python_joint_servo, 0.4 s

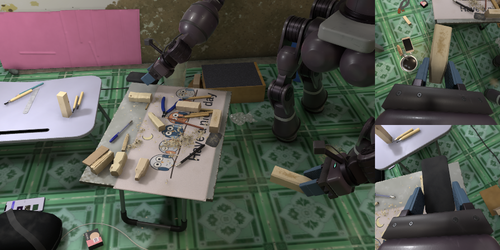R joints 29 40 0 78 -19 -51 -80, 540 -591 355, 33 -64 -69, -90 -44 -2, 61. L joints 58 19 8 78 57 -73 101, 728 165 442, 19 -69 -70, -97 -26 0, 36. Torso joints 8. Camera 1402 361 1169, -57 -51 -64, -65 76 -2
right.servo_j([0.509, 0.691, 0.002, 1.363, -0.331, -0.891, -1.398])
right.gripper.move(0.061)
left.servo_j([1.009, 0.329, 0.132, 1.363, 0.987, -1.282, 1.766])
left.gripper.move(0.036)
torso.move(0.008)

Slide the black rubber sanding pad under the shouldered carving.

right.servo_j([0.577, 0.598, -0.068, 1.470, -0.421, -1.034, -1.437])
right.gripper.move(0.055)
left.servo_j([1.010, 0.330, 0.132, 1.366, 0.987, -1.283, 1.767])
left.gripper.move(0.000)
